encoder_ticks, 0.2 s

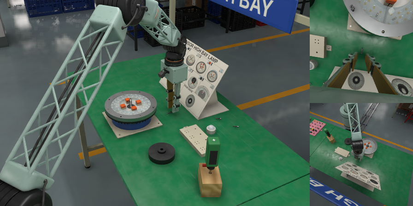R joints 54 50 80 0 50 -147, 567 -748 41, 0 -1 -100, 100 5 0, 34. Torso joints 34. Camera -592 -102 913, 76 -36 -54, -43 -90 -1
2666,2618,2953,2046,2616,375,34,34

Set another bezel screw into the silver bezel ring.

2665,2627,2951,2043,2614,387,18,34
